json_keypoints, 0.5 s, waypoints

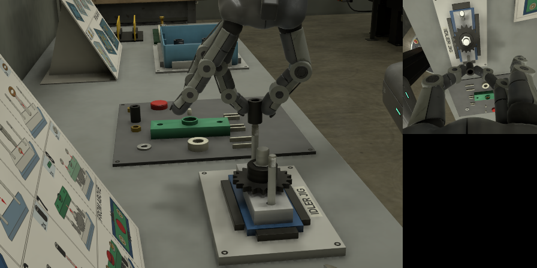R 392 254 1003, 6 1 -100, 100 4 6, 12, tips 0 -18 175, 30 102 174, 0 17 178, -30 94 176. Camera 372 994 1231, 12 -93 -35, -99 -12 -2
{"arm": {"points": [385.5, 253.2, 1122.7, 376.5, 253.4, 1002.0, 408.5, 254.8, 1003.9], "thumb": [0.0, -18.3, 174.9], "index": [30.3, 101.6, 174.2], "middle": [0.0, 17.1, 177.7], "ring": [-30.3, 94.3, 175.9]}}

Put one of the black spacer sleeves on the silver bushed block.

{"arm": {"points": [384.7, 253.6, 1078.8, 382.5, 253.7, 958.4, 402.4, 254.6, 959.7], "thumb": [0.0, 9.3, 160.9], "index": [30.3, 108.1, 169.7], "middle": [0.0, -26.7, 151.0], "ring": [-30.3, 94.4, 175.8]}}
